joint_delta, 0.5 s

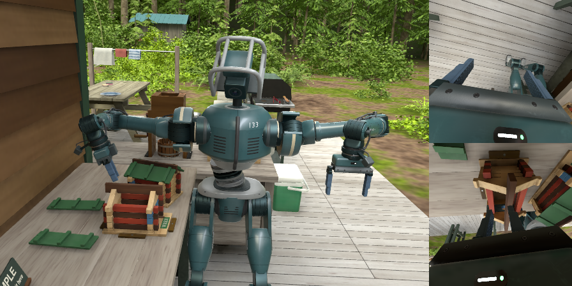R joints 90 111 -79 116 -64 101 88, 239 -443 209, -7 35 -93, -98 -20 -1, 32. L joints 141 76 -127 117 106 -96 38, 362 357 238, 0 0 -100, 0 -100 0, 110. Torso joints 389. Base. Camera 1485 -73 722, -96 -1 -29, -2 100 4

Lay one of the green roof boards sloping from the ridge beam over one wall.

R459389496378360526149500
